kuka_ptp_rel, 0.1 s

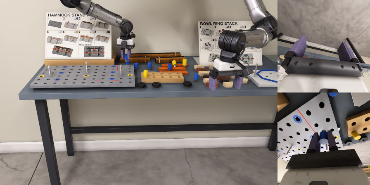R joints -52 52 -67 120 -37 -63 117, -182 -238 120, 0 0 -100, 41 91 0, 24. L joints 35 17 -61 94 38 -97 59, 446 49 180, 0 0 -100, 0 -100 0, 94. Torso joints 613. Base. Camera 1278 -462 593, -88 18 -44, 20 98 0

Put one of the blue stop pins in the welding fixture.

R: PTP_REL {A1 -0.18, A2 1.30, A3 -1.71, A4 -2.65, A5 -2.85, A6 1.73, A7 4.57}
R: GRIP(0.2)
